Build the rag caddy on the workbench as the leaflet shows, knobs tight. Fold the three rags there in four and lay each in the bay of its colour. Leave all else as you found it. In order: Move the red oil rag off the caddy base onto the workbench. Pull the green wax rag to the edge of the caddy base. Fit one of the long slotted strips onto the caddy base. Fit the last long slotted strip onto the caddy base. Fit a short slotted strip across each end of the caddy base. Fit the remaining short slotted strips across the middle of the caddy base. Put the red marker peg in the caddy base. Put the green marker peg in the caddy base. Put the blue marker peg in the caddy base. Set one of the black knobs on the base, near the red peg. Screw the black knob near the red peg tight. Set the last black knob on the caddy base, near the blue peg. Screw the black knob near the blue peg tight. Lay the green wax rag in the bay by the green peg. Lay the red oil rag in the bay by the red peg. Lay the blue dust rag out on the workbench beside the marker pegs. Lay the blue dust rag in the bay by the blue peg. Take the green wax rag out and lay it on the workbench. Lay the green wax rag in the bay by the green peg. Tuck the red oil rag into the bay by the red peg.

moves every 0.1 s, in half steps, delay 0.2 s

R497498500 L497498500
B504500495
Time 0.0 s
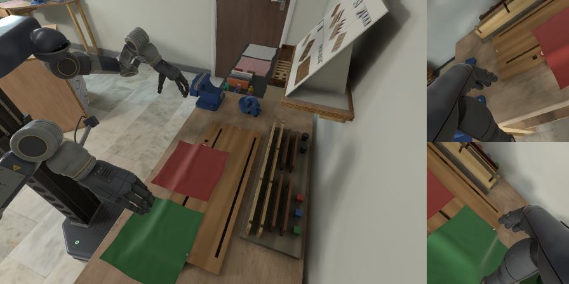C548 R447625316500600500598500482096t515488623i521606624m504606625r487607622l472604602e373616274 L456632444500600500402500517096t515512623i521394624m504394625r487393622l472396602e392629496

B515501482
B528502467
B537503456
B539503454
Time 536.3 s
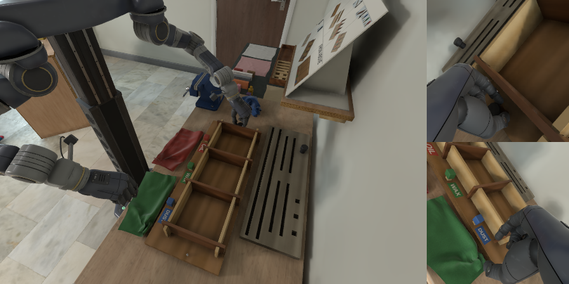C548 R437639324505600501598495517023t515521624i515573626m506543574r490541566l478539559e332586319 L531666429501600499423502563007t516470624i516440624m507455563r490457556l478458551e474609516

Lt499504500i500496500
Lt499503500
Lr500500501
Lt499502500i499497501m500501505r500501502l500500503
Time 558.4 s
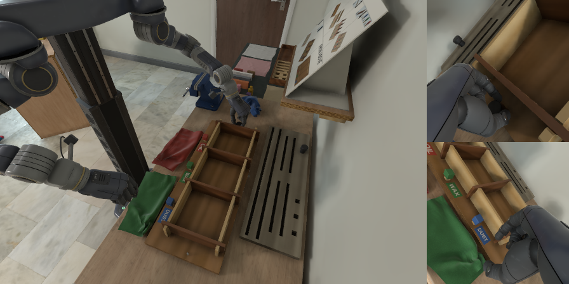C548 R437639324505600501598495517023t515521624i515573626m506543574r490541566l478539559e332586319 L530667431499600497423501564006t518466624i516436624m507455563r490457556l478459551e469612517

Lt499496499i501503500
Lt500501500i500499500
Lt500502500i500498500
Lt500503500i500497500
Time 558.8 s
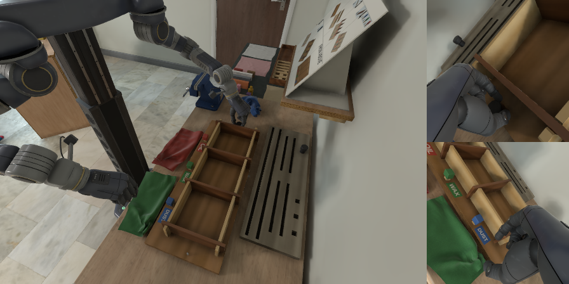C548 R437639324505600501598495517023t515521624i515573626m506543574r490541566l478539559e332586319 L530666431500600497423501564007t518467624i516435625m507455563r490457556l478459551e467614516

Lt499503500i500496500
Lt497514500i499490500m500501504r500502502l500501501
Lt496525500i499482501m500502507r500501504l501502505
Lt497528500i499476501m500502507r500501503l501501504
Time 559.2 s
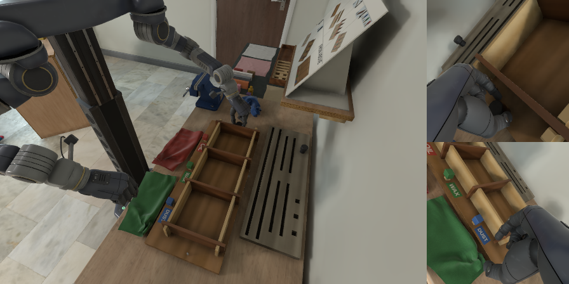C548 R437639324505600501598495517023t515521624i515573626m506543574r490541566l478539559e332586319 L530666432500600497423501564016t518473624i516429625m507455564r490458557l478459551e467614516

Lt499518500i500484500m500500506r500501506l501502504
Lt500507500i500494500l500501504
Lm500500503r500500504
Lr500500502l500499503
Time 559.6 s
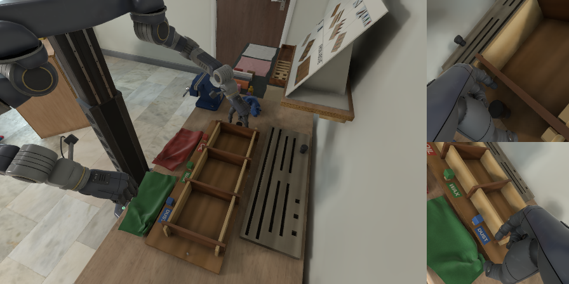C548 R437639324505600501598495517023t515521624i515573626m506543574r490541566l478539559e332586319 L530666432500600497423501564053t515500625i515406626m507456573r490460563l479462557e467614516

Lr500500502
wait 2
L500500500501498499500t500496500i500503500
L501500501501494499500t500490500i500509500
L501498501501490501500t500490500i500509500
